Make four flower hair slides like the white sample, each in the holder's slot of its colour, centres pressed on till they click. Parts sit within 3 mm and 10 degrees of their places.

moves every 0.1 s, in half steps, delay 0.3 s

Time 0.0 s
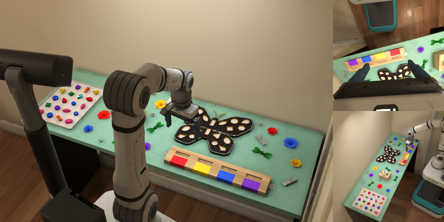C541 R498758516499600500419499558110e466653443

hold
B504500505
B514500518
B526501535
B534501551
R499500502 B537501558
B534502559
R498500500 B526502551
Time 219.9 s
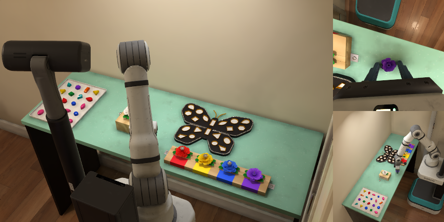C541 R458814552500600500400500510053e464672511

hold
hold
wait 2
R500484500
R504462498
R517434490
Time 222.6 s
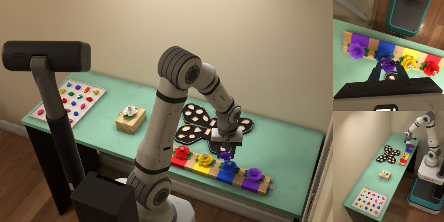C541 R541792514499600500401499510041e499660476

R577518466
R548526479
R521528490
R506520497
R502514500
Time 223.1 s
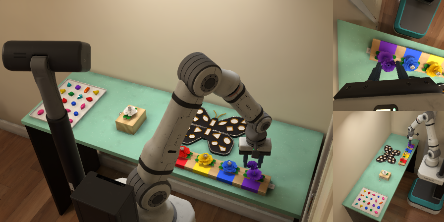C541 R564795503499600500401499510041e512664474

R500506500
hold
hold
hold
hold
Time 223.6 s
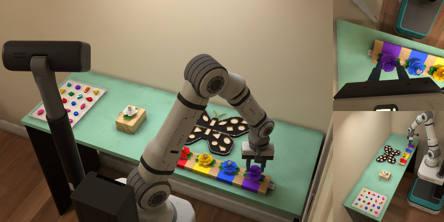C541 R565799503500600500401500510041e516667475

R500502500
hold
R500504500
R500506500
R500508500
R500510500
R500510500
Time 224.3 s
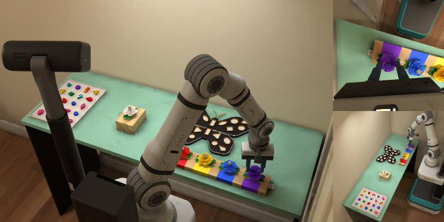C541 R565799503500600500401500510041e516667475

R500510500
R500510500
R500510500
R500508500
hold
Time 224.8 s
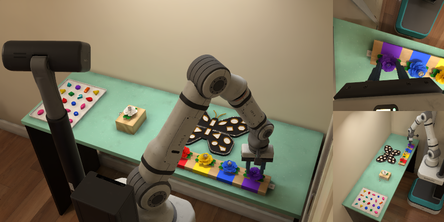C541 R565802503500600500401500510041e518668476

hold
hold
R500500500500500500510
R500500500500500500508
hold
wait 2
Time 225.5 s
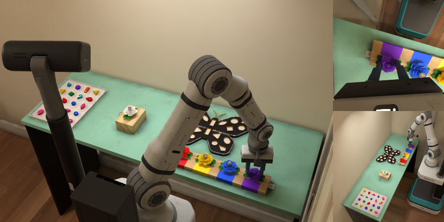C541 R565803503500600500401500510041e519669477

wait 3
R498482500
R492464505
R468454524500498500500
R440454545500494500478
R422466563500492500500
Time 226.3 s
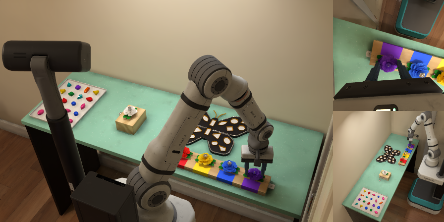C541 R565802503500600500401500510049e518668477

R413480566500490500500
R411488568500486500500
R409490570502484502500
R409490570502484502500
R411492568500484502500
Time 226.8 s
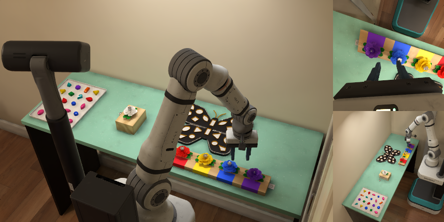C541 R552793513500600500400500506044e504662478

R411492570500484500500
R411492570502484500500
R409492570502484502500
R409492570500484502500
R409492570500482502500
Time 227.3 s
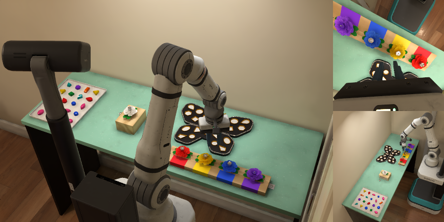C541 R528791530501600499400500492027e493660483

R411492570502482502500
R411492570502484502500
R409492570500484502500
R409492572500484502500
R409492570500484502500
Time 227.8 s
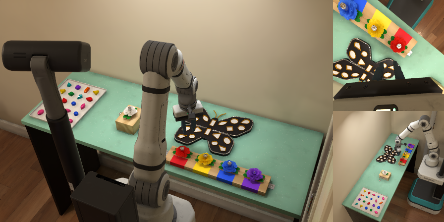C541 R502788550501600500403501475027e483661490

R411494570500484502500
R411494570500484500500
R411492570502484500500
R409492570502482502500
R411492568500482502500
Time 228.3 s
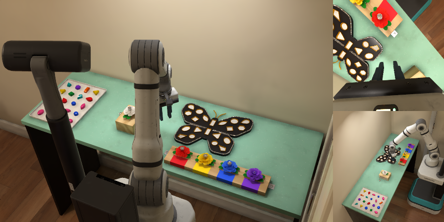C541 R478786568500600500408500462027e474665499

R411492570500484500500
R411492570500484500500
R411494568502484502500
R411504568502482502500
R415518566500480500500
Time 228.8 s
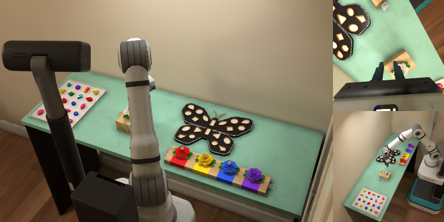C541 R457784584500600500414500449027e464672510

R428548556500480500500
R444574544500482502500
R465586528502488502500
R481582514502494500500
R492564505
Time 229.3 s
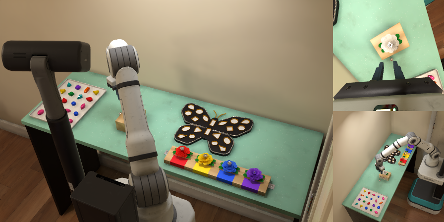C541 R432787602501600499424500435027e453686523

R498542500500498502500
R500524500
R502514500
hold
hold
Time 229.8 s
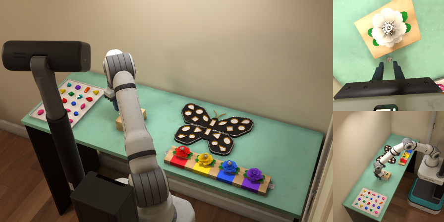C541 R426806606500600500429500430027e448697531

R500500498
hold
hold
R500498500
hold
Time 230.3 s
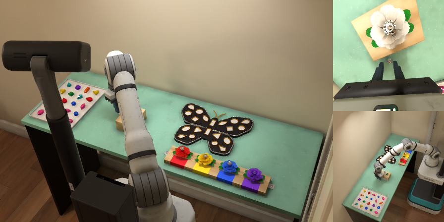C541 R427808606500600500429500430027e448698532

hold
R500510496
R499518494
R499522494
R500520498
R500516498
R500512500
hold
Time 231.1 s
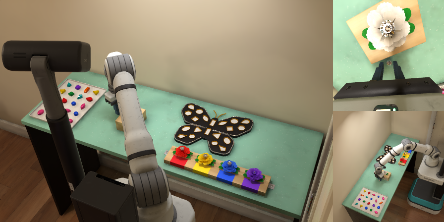C541 R427811605500600500429500430027e448699532

hold
R500498500500500500481
hold
hold
hold
hold
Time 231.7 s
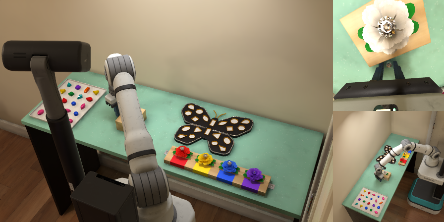C541 R427813605500600500429500430027e448701533

hold
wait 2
R500484500
R502462498
R504430498502502500500
R508406495502506500500
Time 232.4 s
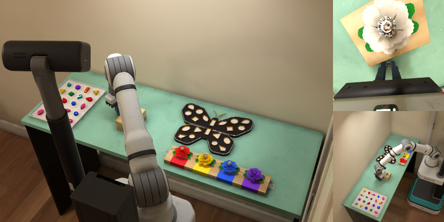C541 R427813605500600500429500430015e448700533

R513394489500510498500
R522394482498512498500
R539404472498518500500
R556420460500522500500
R573452446500522500500
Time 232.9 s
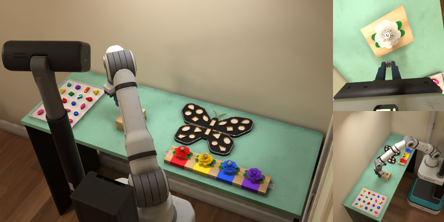C541 R428794604500600501426501433015e450690526

R580480437500520500500
R587500434498518500500
R589506434498516500500
R587508432500516500500
R587508432500516498500
